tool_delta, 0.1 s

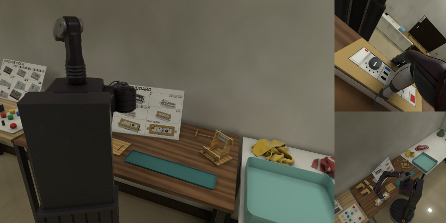R -472 671 992, 5 100 -4, -31 -2 -95, 81, tips 12 -11 103, 17 86 105, 3 85 105, -11 85 102, -23 81 89. Base. Camera 722, 3 44 90, 100 -7 0

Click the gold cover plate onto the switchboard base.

R500500503501501500488t499511503i500495502m500495500r500498500l500500501 B500500500
